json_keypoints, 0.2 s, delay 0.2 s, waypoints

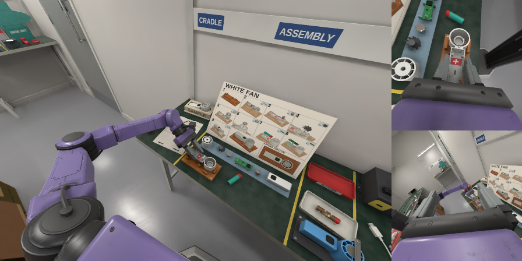R 291 -189 1429, 47 88 -7, 81 -47 -36, 94. L 488 204 976, -14 -72 -68, -98 20 0, 36. Base. Camera 123 36 1544, 63 30 -72, 44 -90 0
{"right": {"points": [234.2, -294.2, 1437.5, 245.1, -162.3, 1449.4, 337.3, -215.5, 1408.7]}, "left": {"points": [505.5, 290.6, 1057.0, 460.9, 209.6, 975.5, 515.5, 198.5, 975.7]}, "base": [0.0, 0.0, 0.000]}

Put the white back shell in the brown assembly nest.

{"right": {"points": [234.2, -294.0, 1436.9, 245.0, -162.2, 1448.9, 337.2, -215.3, 1408.2]}, "left": {"points": [506.5, 292.9, 1051.7, 462.9, 212.3, 969.6, 515.9, 201.5, 969.8]}, "base": [0.0, 0.0, -0.001]}
